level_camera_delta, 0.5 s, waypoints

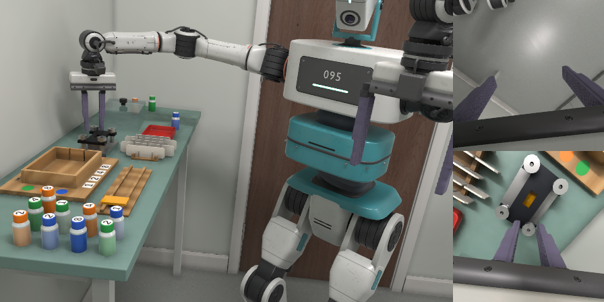R -381 395 1212, 0 100 0, -92 0 -39, 33. L 298 228 603, 0 100 0, 74 0 -67, 128. Base. Camera 457, 3 34 94, 100 -9 0

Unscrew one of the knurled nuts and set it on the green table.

R500501500500636500500 L500500500 B500500500
